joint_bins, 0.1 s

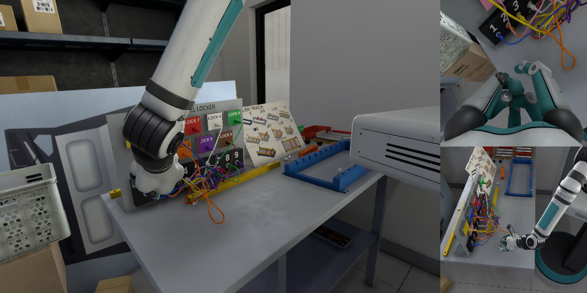R joints -73 47 100 102 -44 122, 400 532 155, 73 6 -68, -65 -25 -72, 26, tips 0 17 120, 16 -5 146, -15 -21 74, 13 -15 97, -16 -5 147. Torso joints 765. Base. Camera -130 504 386, 94 -23 -27, -26 -96 -7

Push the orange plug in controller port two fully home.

133 140 113 129 128 127 52 128 128 128 128 128 128 128 128 128 128 128 128 128 128 128 128 128 128 128
